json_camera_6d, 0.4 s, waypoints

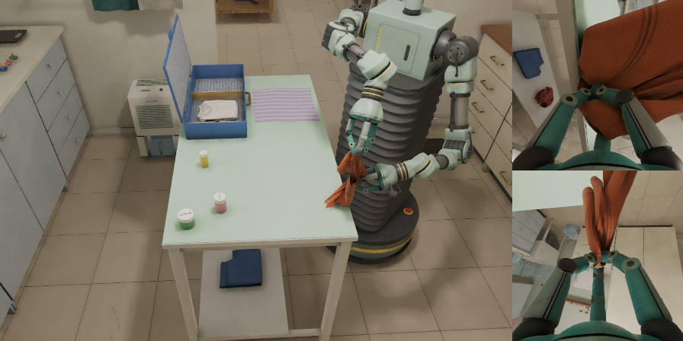R 293 -59 1197, -25 96 12, 81 28 -51, 1, tips 0 -5 147, 7 7 147, -8 6 149. L 335 48 1425, -96 26 13, -21 -28 -94, 6, tips 0 -3 144, -7 -10 144, -13 13 146. Base. Camera 1855, -1 -75 -66
{"right": {"position": [0.293, -0.059, 1.197], "rotation": [0.525, 0.030, 0.850, 0.813, 0.276, -0.512], "gripper": 0.001, "thumb": [0.000, -0.005, 0.147], "index": [0.007, 0.007, 0.147], "middle": [-0.008, 0.006, 0.149]}, "left": {"position": [0.335, 0.048, 1.425], "rotation": [0.209, 0.925, -0.318, -0.205, -0.276, -0.939], "gripper": 0.006, "thumb": [0.000, -0.003, 0.144], "index": [-0.007, -0.010, 0.144], "middle": [-0.013, 0.013, 0.146]}, "base": [0.000, 0.000, 0.000]}

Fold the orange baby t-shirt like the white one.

{"right": {"position": [0.293, -0.061, 1.197], "rotation": [0.525, 0.035, 0.850, 0.813, 0.274, -0.513], "gripper": 0.049, "thumb": [0.000, 0.027, 0.123], "index": [-0.030, -0.016, 0.110], "middle": [0.031, -0.018, 0.109]}, "left": {"position": [0.335, 0.047, 1.426], "rotation": [0.209, 0.925, -0.317, -0.205, -0.276, -0.939], "gripper": 0.054, "thumb": [0.000, -0.029, 0.123], "index": [-0.032, 0.019, 0.110], "middle": [0.035, 0.020, 0.107]}, "base": [0.000, 0.000, 0.000]}
